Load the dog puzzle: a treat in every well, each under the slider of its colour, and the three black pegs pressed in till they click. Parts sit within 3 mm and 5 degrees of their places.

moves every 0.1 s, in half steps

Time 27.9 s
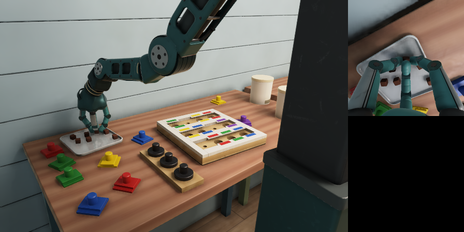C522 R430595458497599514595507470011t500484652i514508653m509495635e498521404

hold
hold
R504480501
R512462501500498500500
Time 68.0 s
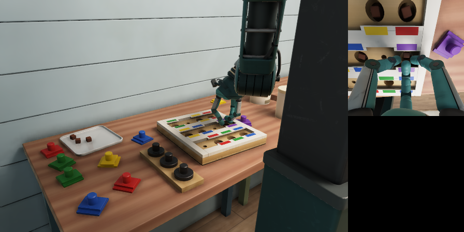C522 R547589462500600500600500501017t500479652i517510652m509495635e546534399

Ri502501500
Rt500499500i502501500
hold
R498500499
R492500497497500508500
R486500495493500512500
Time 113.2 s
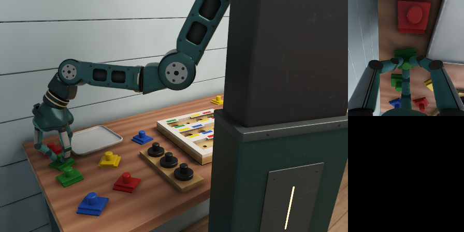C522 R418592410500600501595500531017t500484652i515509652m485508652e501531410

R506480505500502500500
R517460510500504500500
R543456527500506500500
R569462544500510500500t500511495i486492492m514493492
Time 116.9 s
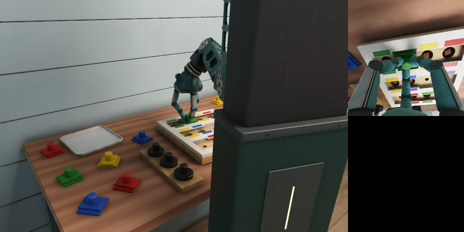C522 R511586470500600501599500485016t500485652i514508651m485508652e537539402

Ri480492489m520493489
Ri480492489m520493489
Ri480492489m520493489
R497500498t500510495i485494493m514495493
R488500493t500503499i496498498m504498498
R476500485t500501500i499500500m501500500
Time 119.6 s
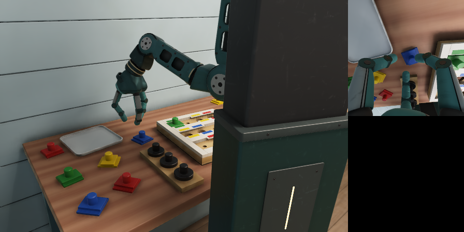C522 R463580449500600500600500495044t500470652i527515652m474515652e533539410

R405502464499490502500
R403502466499490502500
R403502466500490500500
R405502464500492500500
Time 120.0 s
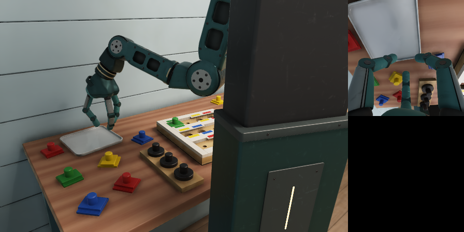C522 R442581441501600500600499502044t500470652i527515652m474515652e520537416

R403502466500492503500
R406502465500490503500
R406502465499490502500
R406504465499492502500
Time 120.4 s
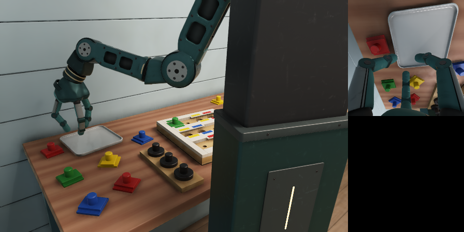C522 R421581433501600500600499509044t500470652i527515652m474515652e504532418

R405510467499494502500
R415516470499494502500
R439522478500494503500
R467526488
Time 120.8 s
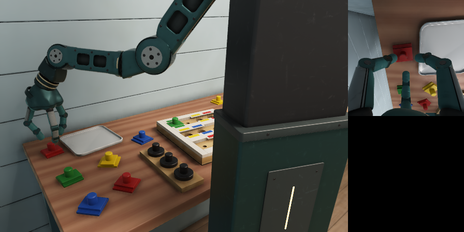C522 R405586427500600500599500514044t500470652i527515652m474515652e488523418

R486516495
hold
R502500501500500500500
hold
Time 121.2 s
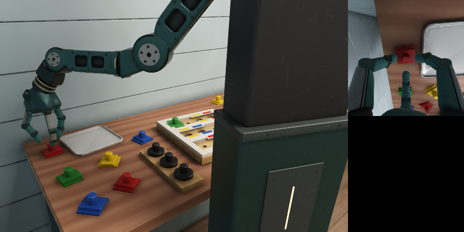C522 R404587427500600500599500514044t500470652i527515652m474515652e486522418

hold
R500512500t500503500i498499500m502499500
R500524500t500508500i493496500m507496500
R500524500t500511500i490494500m510494500
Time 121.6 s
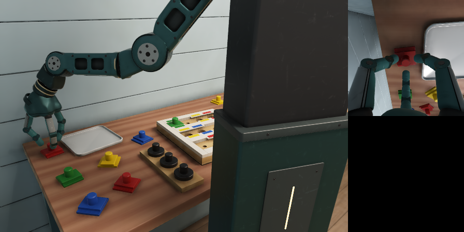C522 R404590427500600500599500514035t500475652i523513652m478513652e485521418

R499518502t500511500i490494500m510494500
R499510502t500502499i497498499m502499499
Rt500507497i491495496m509495496
Rt500512495i485491492m515491492
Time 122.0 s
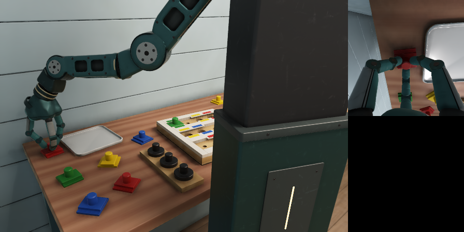C522 R404592427500600500599500514018t500483651i515509651m485509651e485521418

Rt500514494i483490491m517490491
R502496501
R506480502t500513494m516491491
R515462506i484491491
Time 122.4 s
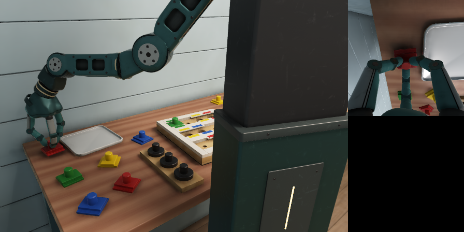C522 R404589428500600500599500514016t500484651i514508651m486508651e486522418

R544454518500504500500i483490491m517490491
R576458529500506500500t500514494i482490490m518490490
R594470535500506500500t500514493
R599480538500506500500i482490489m518490489
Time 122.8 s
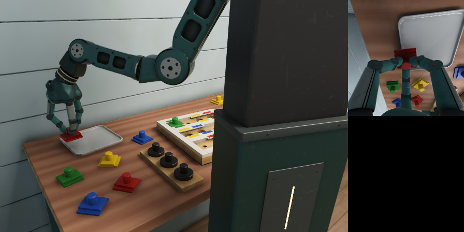C522 R421581434499600500600501510016t500484651i514508651m486508651e500530418

R600486539500506497500
R599490538500506497500
R599490538500506497500
R599490538501506498500
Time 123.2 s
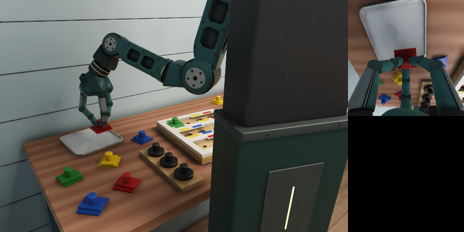C522 R442578443499600500600501505016t500484651i514508651m486508651e516536417

R599488538500506500500
R600490539498508499500
R599490538500508497500
R597490537501506498500
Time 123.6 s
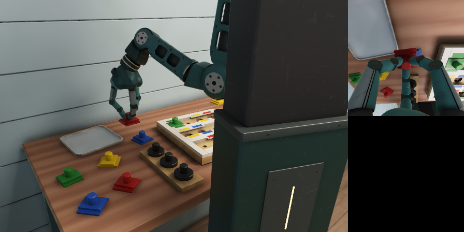C522 R464576451499600500600501500016t500484651i514508651m486508651e530539413

R599488538501506498500
R599488538501508498500
R597490540501508498500
R597490540500506497500
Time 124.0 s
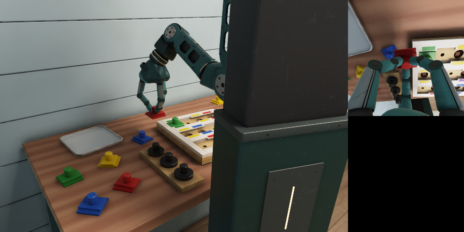C522 R485573460499600500600501494016t500484651i514508651m486508651e537539407

R597490540498506499500
R597496540498506499500
R594514538501506498500
R584532535501506498500
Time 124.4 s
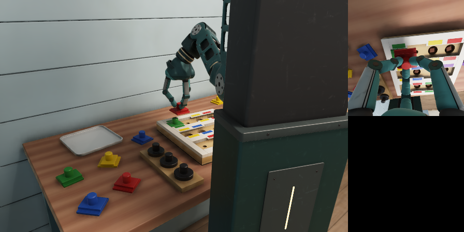C522 R506575468499600500599501490016t500484651i514508651m486508651e537539405

R553544522
R524544511500502497500
R508530503
hold
